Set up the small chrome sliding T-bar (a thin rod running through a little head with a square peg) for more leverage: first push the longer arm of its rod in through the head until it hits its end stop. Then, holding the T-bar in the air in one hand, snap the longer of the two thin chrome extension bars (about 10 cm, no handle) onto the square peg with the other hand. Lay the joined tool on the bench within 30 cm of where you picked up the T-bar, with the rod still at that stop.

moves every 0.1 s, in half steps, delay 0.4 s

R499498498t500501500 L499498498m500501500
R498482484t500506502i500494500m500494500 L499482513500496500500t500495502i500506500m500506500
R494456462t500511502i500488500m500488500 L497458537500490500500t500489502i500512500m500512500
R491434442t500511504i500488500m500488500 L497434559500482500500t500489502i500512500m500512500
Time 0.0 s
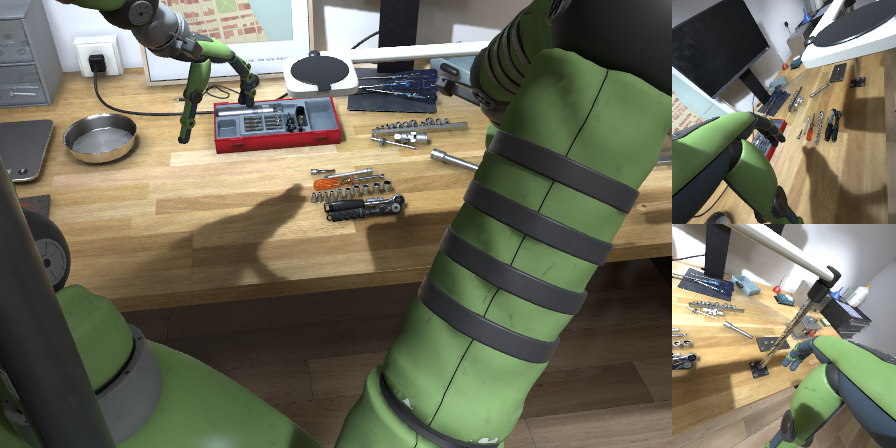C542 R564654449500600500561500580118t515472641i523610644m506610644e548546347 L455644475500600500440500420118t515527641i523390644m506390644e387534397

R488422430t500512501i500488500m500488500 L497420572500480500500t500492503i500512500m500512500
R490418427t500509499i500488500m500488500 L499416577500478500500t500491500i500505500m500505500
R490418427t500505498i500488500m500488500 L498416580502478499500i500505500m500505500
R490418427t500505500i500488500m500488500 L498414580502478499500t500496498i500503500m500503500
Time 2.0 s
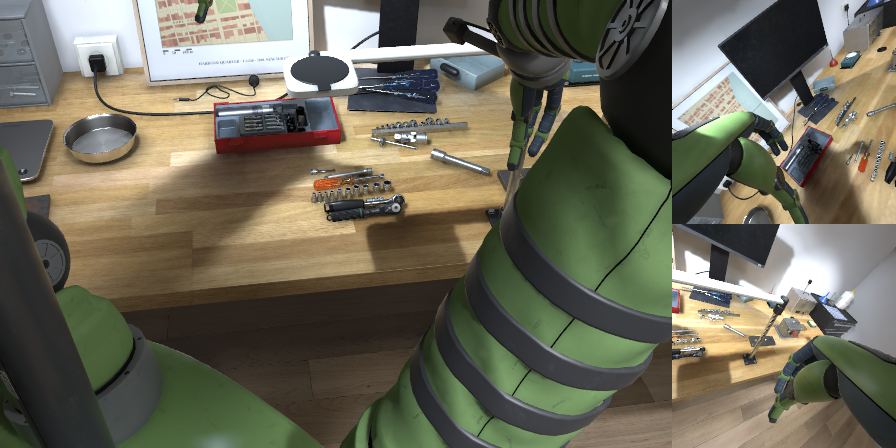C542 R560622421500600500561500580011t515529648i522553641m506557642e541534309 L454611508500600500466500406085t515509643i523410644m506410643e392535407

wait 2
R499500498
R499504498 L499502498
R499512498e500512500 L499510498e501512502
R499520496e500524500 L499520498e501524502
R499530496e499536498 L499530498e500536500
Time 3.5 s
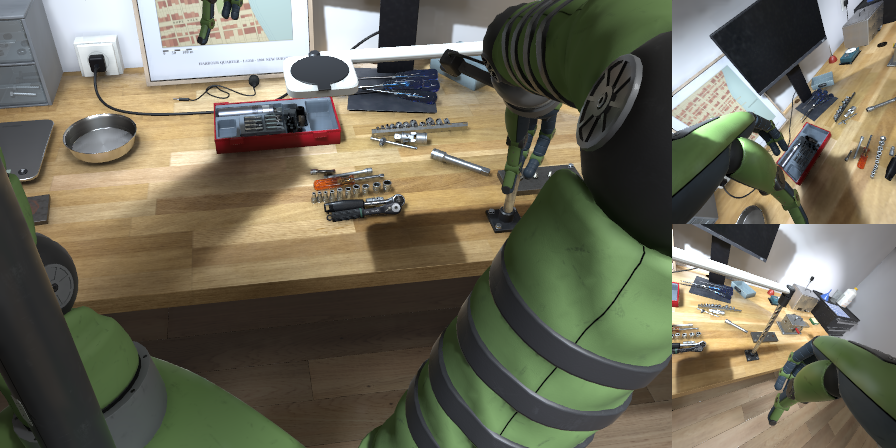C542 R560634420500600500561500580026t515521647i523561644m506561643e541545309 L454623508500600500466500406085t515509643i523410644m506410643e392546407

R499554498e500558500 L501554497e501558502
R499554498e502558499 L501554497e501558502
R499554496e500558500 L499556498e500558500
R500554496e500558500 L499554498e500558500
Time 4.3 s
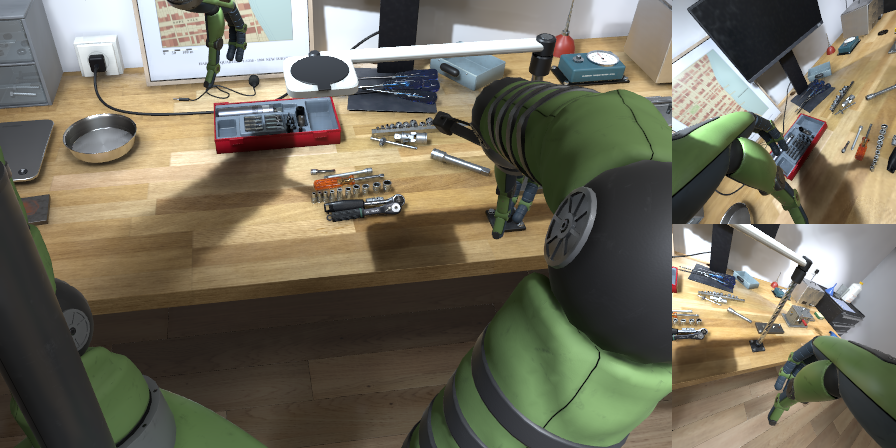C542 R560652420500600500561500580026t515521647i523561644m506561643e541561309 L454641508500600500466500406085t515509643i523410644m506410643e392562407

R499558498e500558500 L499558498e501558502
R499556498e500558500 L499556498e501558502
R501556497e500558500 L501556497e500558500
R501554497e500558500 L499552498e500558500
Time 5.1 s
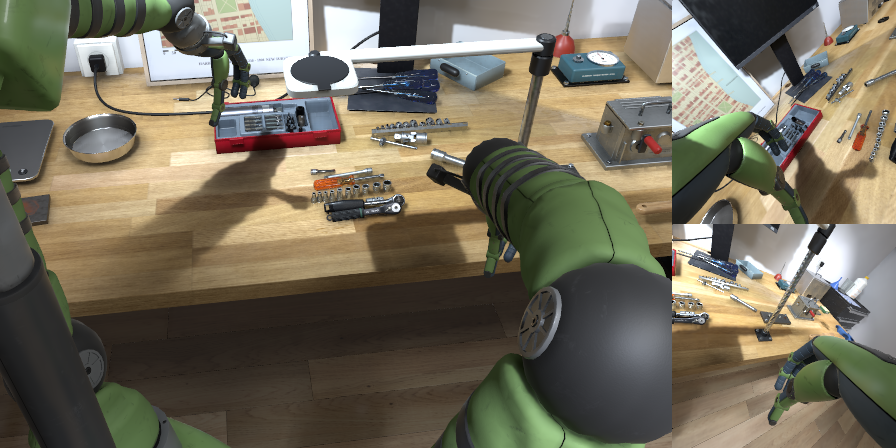C542 R560671420500600500561500580026t515521647i523561644m506561643e541582309 L454661507500600500466500406085t515509643i523410644m506410643e392583407

R499556498e500558500 L499556498e500558500
R499556498e500558500 L501556497e500558500
R499556498e500558500 L501556497e500558500
R499556498e500558500 L499556498e500558500
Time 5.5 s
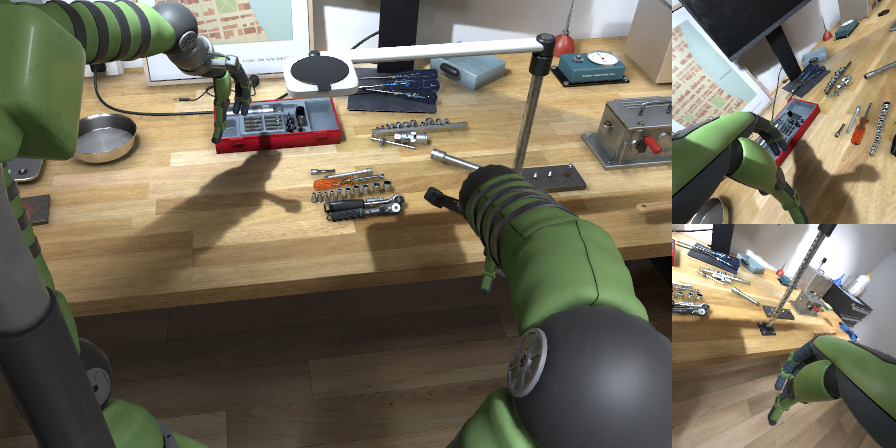C542 R560680420500600500561500580026t515521647i523561644m506561643e541591309 L454670508500600500466500406085t515509643i523410644m506410643e392592407

R499556498e500558500 L499556498e500558500
R499556498e500558500 L499554498e500558500
R499552498e499558498 L499552498e500558500
R499546498e500558496 L499544498e499558498
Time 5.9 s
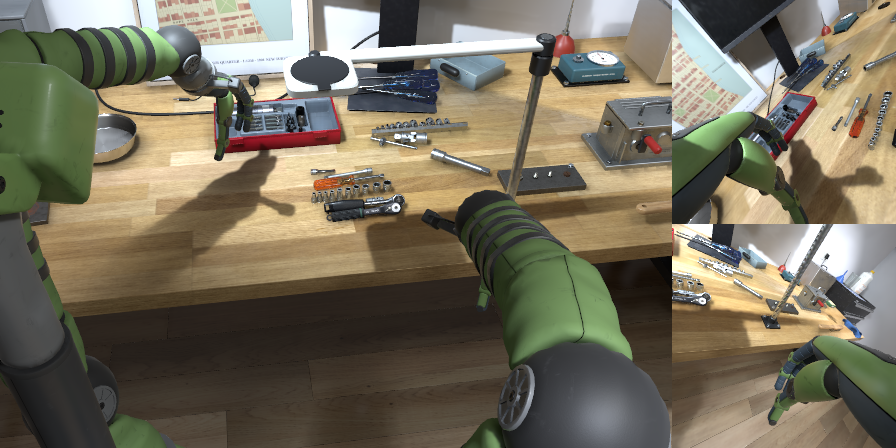C542 R560688420500600500561500580026t515521647i523561644m506561643e541598309 L454678507500600500466500406085t515509643i523410644m506410643e392599407

R499536498e500550496 L499536498e499550498
R501526497e499536498 L499524498e499536498
L499514498
R499508498
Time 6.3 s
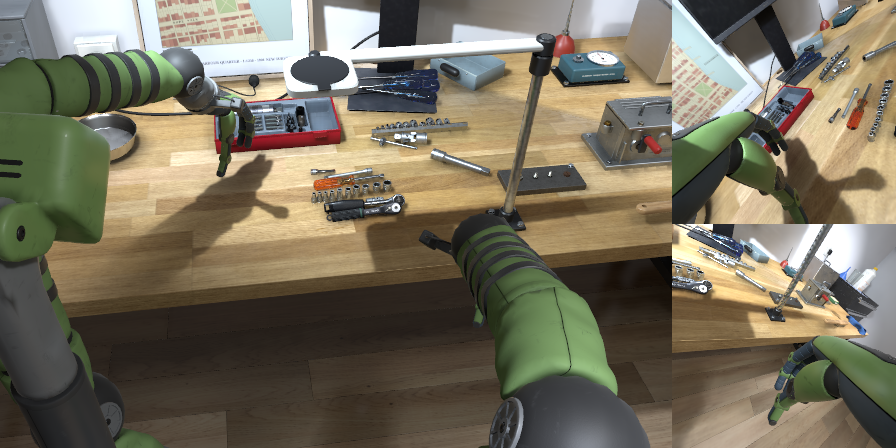C542 R560698420500600500561500580026t515521647i523561644m506561643e541609309 L454688507500600500466500406085t515509643i523410644m506410643e392610407

hold
R499502498
hold
hold
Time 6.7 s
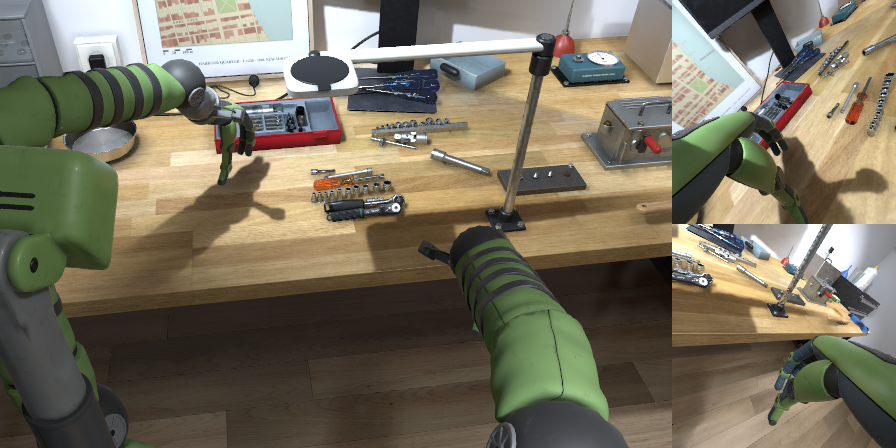C542 R560701420500600500561500580026t515521647i523561644m506561643e541614309 L454691507500600500466500406085t515509643i523410644m506410643e391615406

L537502518502500499500
L575504540504498499500
L609506557506498498500
L620508562506498498500
L622506563507498497500
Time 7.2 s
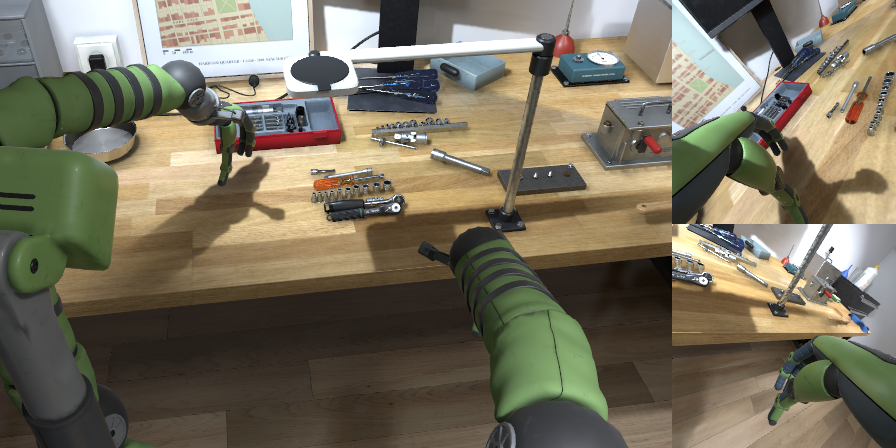C542 R560702420500600500561500580026t515521647i523561644m506561643e541614309 L454691508500600500466500406085t515509643i523410644m506410643e391615406

L624506562507498497500
L627506559
L631504553
L634504548
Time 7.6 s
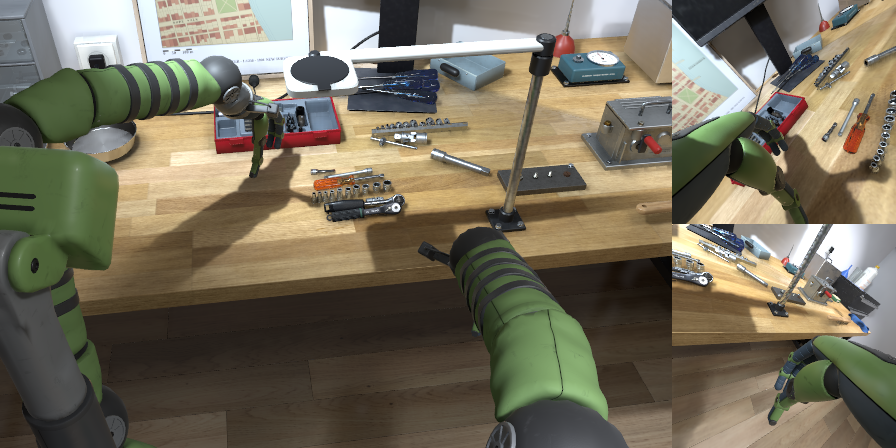C542 R560702420500600500561500580026t515521647i523561644m506561643e541614309 L472692518501600503468503405085t515509643i523410644m506410643e402619420

L633504546
L632504544
L628504544
L609506540
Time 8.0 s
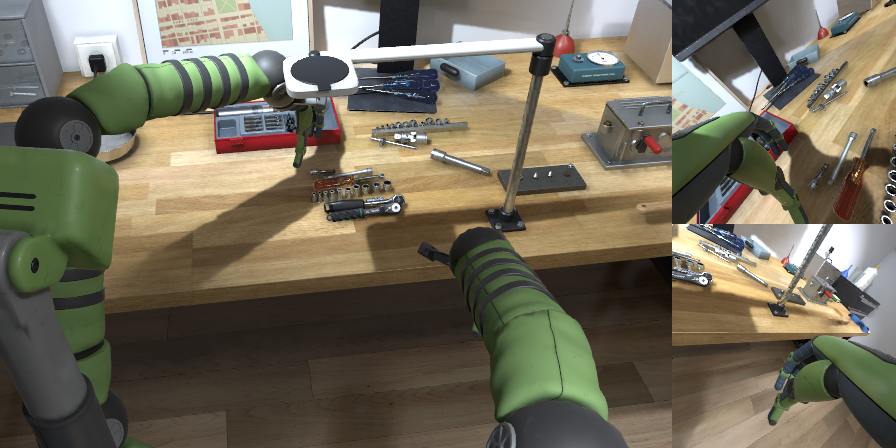C542 R560702420500600500561500580026t515521647i523561644m506561643e541614309 L490693526502600504468505405085t515509643i523410644m506410643e412623430

L590510539
L572510537
L563510536
L541506525
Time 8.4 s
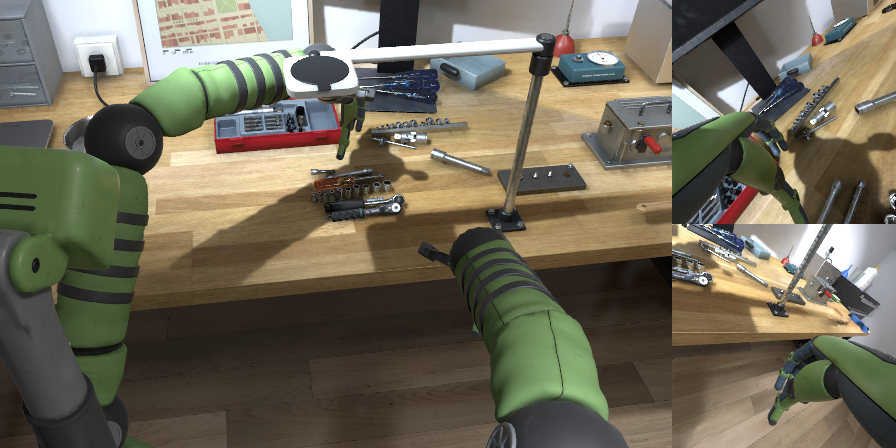C542 R560702420500600500561500580026t515521647i523561644m506561643e541614309 L511694534502600504468505405085t515509643i523410644m506410643e429632440

L525502514
hold
L502498499
hold
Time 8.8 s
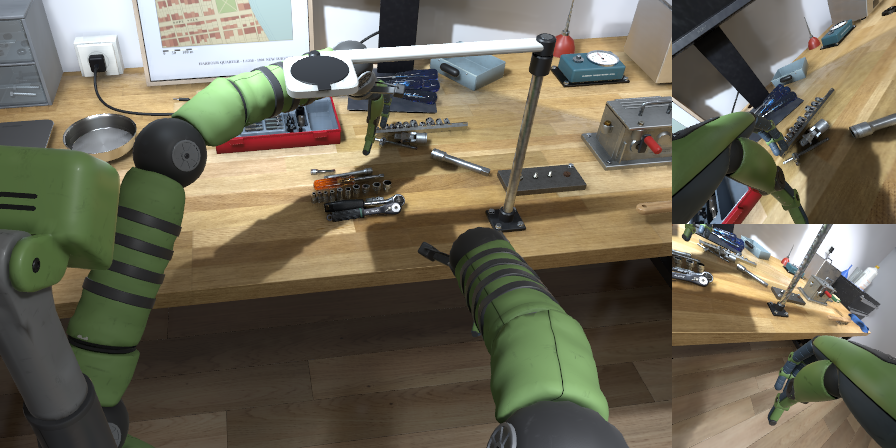C542 R560702420500600500561500580026t515521647i523561644m506561643e541614308 L523696540502600505468505405085t515509643i523410644m506410643e442641446

hold
L499514496
L498528494498502501500
L498534494
L499528496
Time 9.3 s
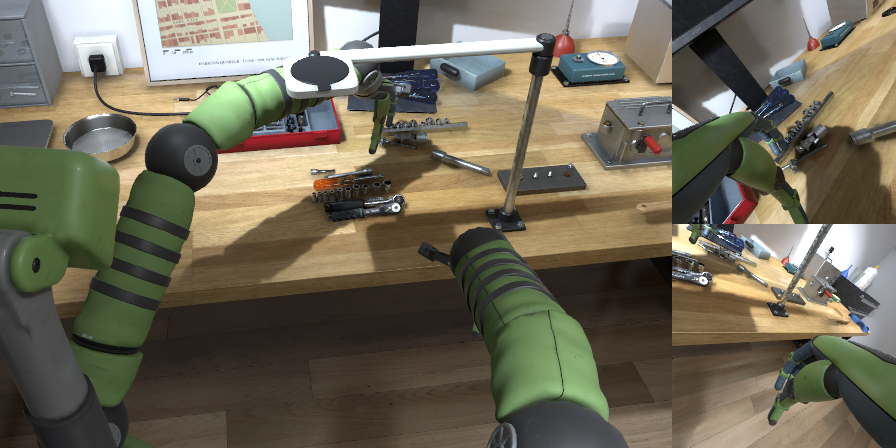C542 R560702420500600500561500580026t515521647i523561644m506561643e541614308 L525696541502600505468505405085t515509643i523410644m506410643e445644448

L499520498e495508508
L499516498
L499512498
hold
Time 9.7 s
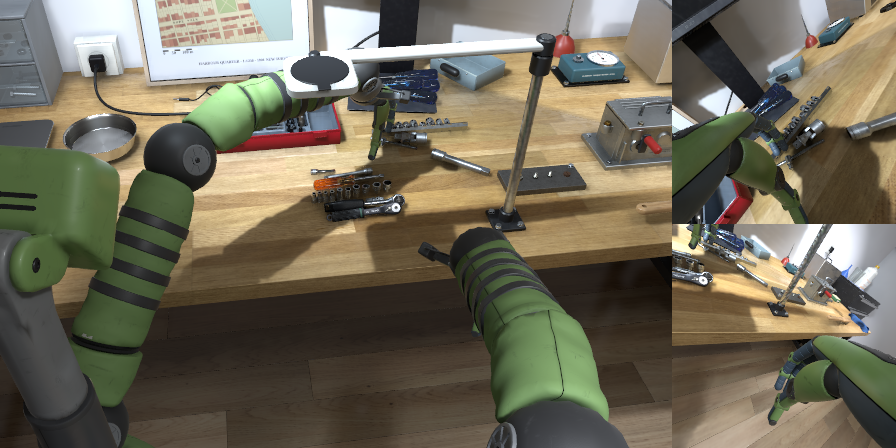C542 R560702420500600500561500580026t515521647i523561644m506561643e541614309 L525700540501600504467504406085t515509643i523410644m506410643e445644448

hold
hold
L499498496500498500500t500498500i500502500m500502500
L498498494500496500500t500496501i500503500m500501500
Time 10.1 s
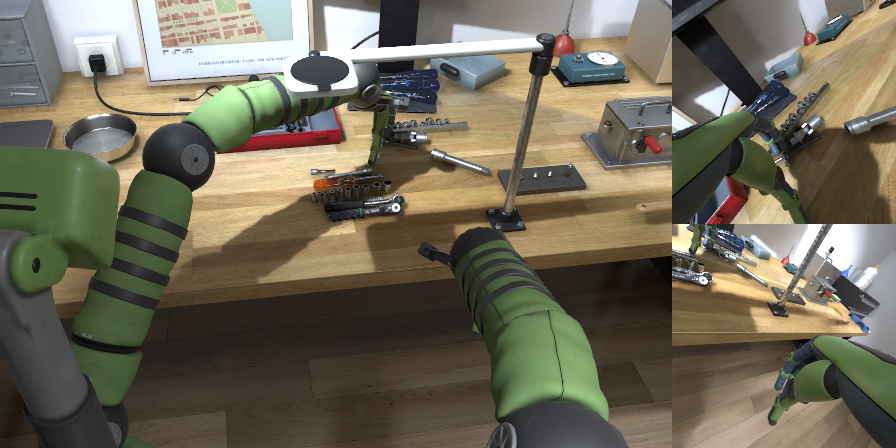C542 R560702420500600500561500580026t515521647i523561644m506561643e541614309 L525703540501600504467504406085t515509643i523410644m506410643e444645449

L499498492498494501500t500498500i500502500m500502500
L499498492496492501500t500495501i500505500m500505500
L499498492496490501500t500495501i500505500
L499498492496486501500t500495501i500505500m500505500
L498498490496484501500t500495501i500505500m500505500
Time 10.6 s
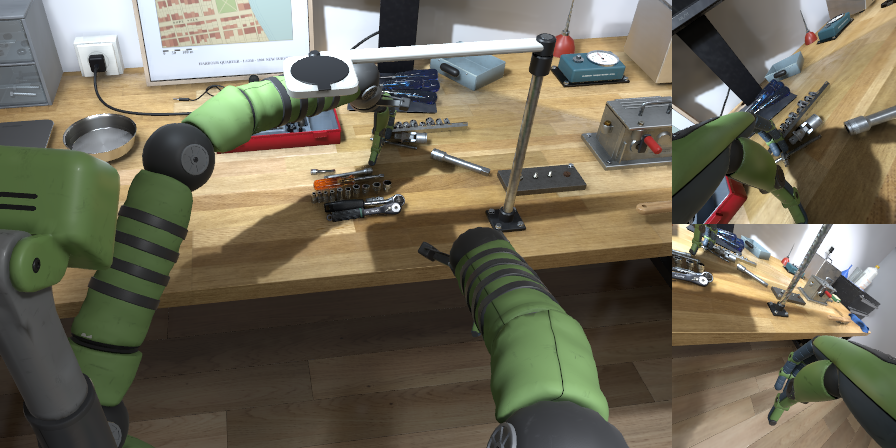C542 R560702420500600500561500580026t515521647i523561644m506561643e541614308 L525703540501600504468504405080t515506644i523411644m506411643e444645449

L500498489496484501500t500495501i500505500m500505500
L500498489498482501500t500495500i500505500m500505500
L498498490498480501500t500496500i500505500m500505500
L498498490498478501500t499495500i500505500m500504500
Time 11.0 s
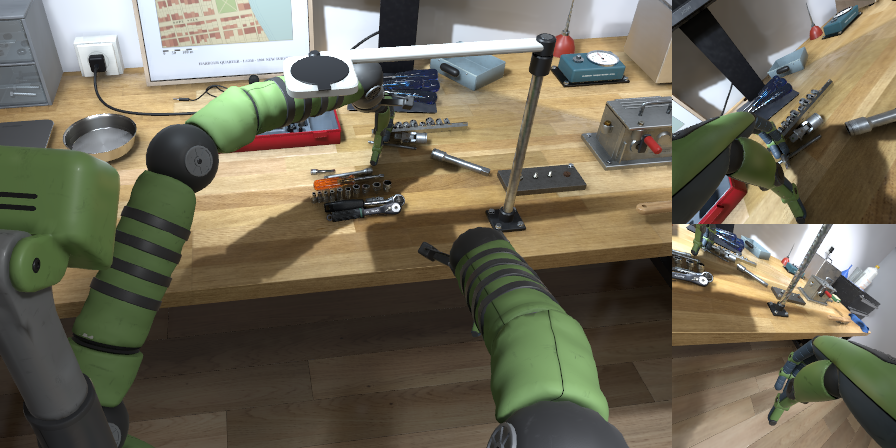C542 R560702420500600500561500580026t515521647i523561644m506561643e541614308 L525703539501600502474502403069t515501645i523417644m506416643e446645448

L499498487498476501500t499495500i500505500m500505500
L498498490498472501500t500496500i500505500m500504500
L498498490498470501500t500495500i500505500m500504500
L498498490498468501500t500497500i500499500m500504500
